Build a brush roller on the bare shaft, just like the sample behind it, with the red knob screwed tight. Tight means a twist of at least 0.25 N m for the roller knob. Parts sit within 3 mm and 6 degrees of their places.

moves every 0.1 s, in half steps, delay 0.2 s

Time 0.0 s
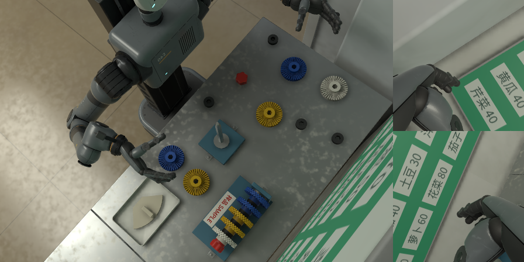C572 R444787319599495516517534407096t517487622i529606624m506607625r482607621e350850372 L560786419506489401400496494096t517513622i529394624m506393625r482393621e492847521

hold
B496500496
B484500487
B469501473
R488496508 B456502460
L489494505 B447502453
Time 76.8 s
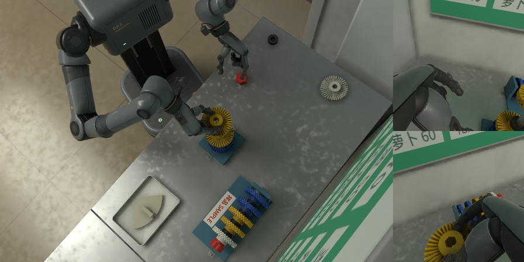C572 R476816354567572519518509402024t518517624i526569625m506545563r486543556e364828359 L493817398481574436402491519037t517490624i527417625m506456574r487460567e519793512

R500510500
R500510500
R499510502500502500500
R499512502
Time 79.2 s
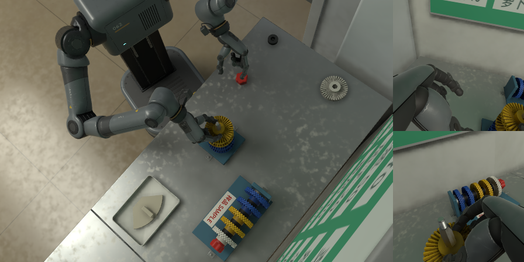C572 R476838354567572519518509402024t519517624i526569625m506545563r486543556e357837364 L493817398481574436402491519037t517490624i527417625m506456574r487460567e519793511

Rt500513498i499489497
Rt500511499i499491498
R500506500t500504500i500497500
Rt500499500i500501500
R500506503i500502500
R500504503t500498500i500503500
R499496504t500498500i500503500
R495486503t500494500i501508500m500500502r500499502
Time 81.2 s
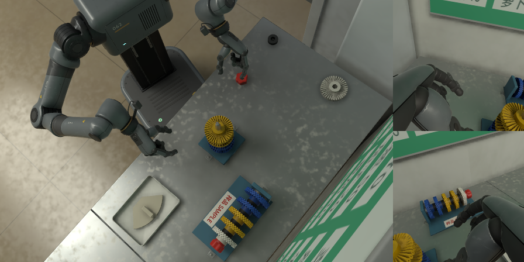C572 R436826340567572519518509402037t517509624i527582625m506544574r487540566e323832372 L493817398481574436402491519037t517490624i527417625m506456574r487460567e519793512

hold
hold
hold
L497500500500502500500
L496504499502504501500e501512498
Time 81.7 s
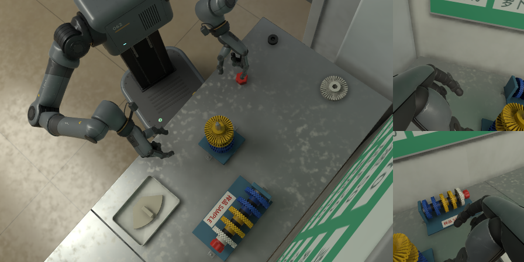C572 R436826340567572519518509402037t517509624i527582625m506544574r487540566e322832373 L493817398481574436402491519037t517490624i527417625m506456574r487460567e519793512

L493510496502508504500e501524498
L491516495502510507500e502534501
R500500500 L488520495501512508500e499542504
L486522495499516510500e495552509
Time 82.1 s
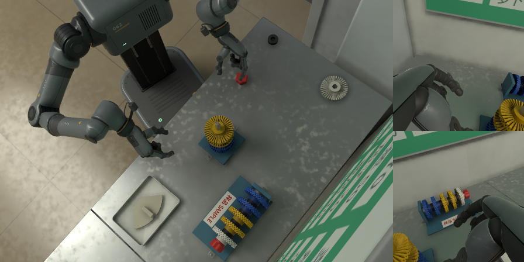C572 R436826340567572519518510402037t517509624i527582625m506544574r487540566e322832373 L491819398476574438404488524037t517490624i527417625m506456574r487460567e519797511

L487524497498516511500e491562513
L491526498495516514500e483570517
L500528500492514515500e475576526
L509528505491512513500e465578534
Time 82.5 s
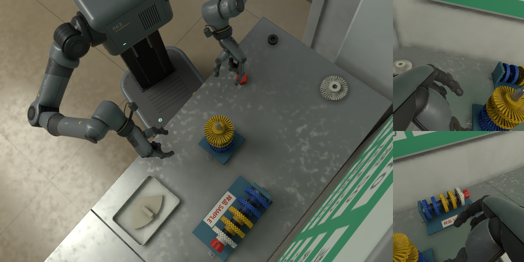C572 R436826340567572519518510402037t517509624i527582625m506544574r487540566e322832373 L488825397460570440409479537037t517490624i527417625m506456574r487460567e517810514

L519530511489508512500e453580541
L533534520488502511500e439578548
L546538530489498509500e430572556
L557544542489492506500e418564561
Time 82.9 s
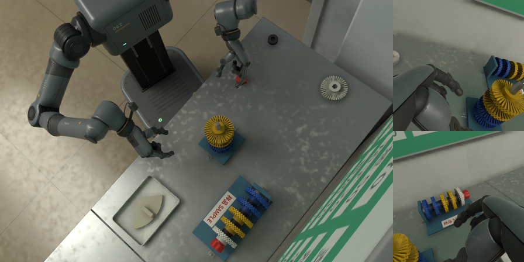C572 R436826340567572519518510402037t517509624i527582625m506544574r487540566e322832373 L493832400451561437413475543037t517490624i527417625m506456574r487460567e507827523

L569550555490486502500e405554566
L576556571493482499500e397540566
L578560587498478496500e392528563
L579564601502474494500e388516559
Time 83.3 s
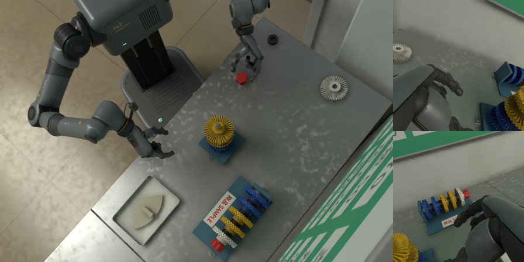C572 R436826340567572519518510402037t517509624i527582625m506544574r487540566e322832373 L507841411456556430410476537037t517490624i527417625m506456574r487460567e487839537

L573564614506474490500e387504553
L565562623511474488500e391492548
L555556628513474488500e399484539
L545550627516476488500e406476532
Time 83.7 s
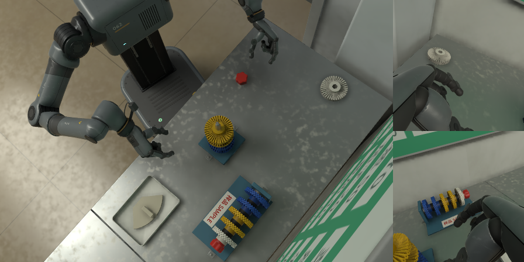C572 R436826340567572519518510402037t517509624i527582625m506544574r487540566e322832373 L523855435474561425403481518037t517490624i527417625m506456575r487460567e463840548

L535542621518478489500e418474524
L526534610518482492500e430474519
L518526598515484492500e441476512
L511516576514488493500e454482507
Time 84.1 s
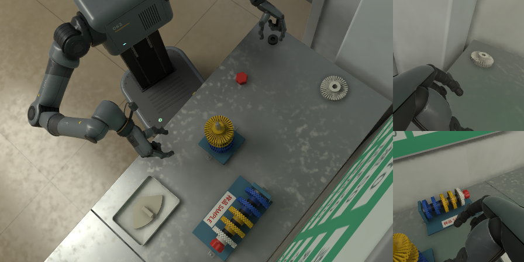C572 R436826340567572519518509402037t517509624i527582625m506544574r487540566e322832373 L532865462491572431401488500037t517490624i527417625m506456575r487460567e445835554

L505510552510492495500
L503506527505496497500
L502504510
hold
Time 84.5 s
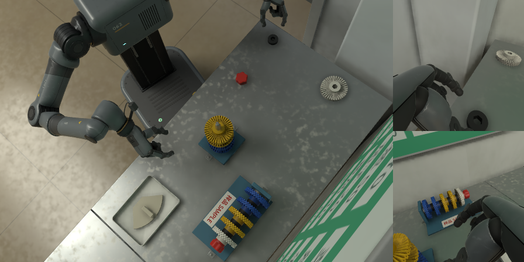C572 R436826340567572519518509402037t517509624i527582625m506544574r487540566e322832373 L534868475499577436401492493037t517490624i527417625m506456575r487460567e437831555

hold
L500500497
L499510483500498500500e499528483
L499526467500496500500e499552467
L500544455500496500500e502556462
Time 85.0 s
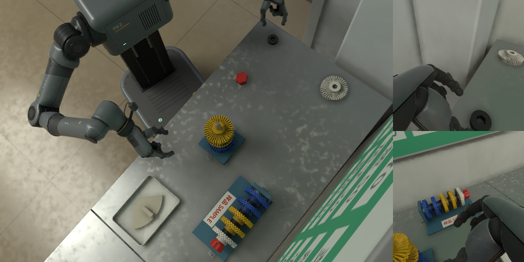C572 R436826340567572519518509402037t517509624i527582625m506544574r487540566e322832373 L534869474499577436401492492037t517490624i527417625m506456575r487460567e437834554

L500554455500496500500
L499546470500496500500
L499530489
L500514500
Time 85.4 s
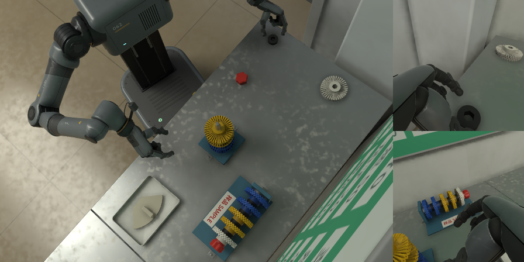C572 R436826340567572519518509402037t517509624i527582625m506544574r487540566e322832373 L534878465501577436401492490037t517490624i527417625m506456575r487460567e438843547

hold
hold
Lt499500500
Lt499498500i500503500
L500500500t499493500i499508500
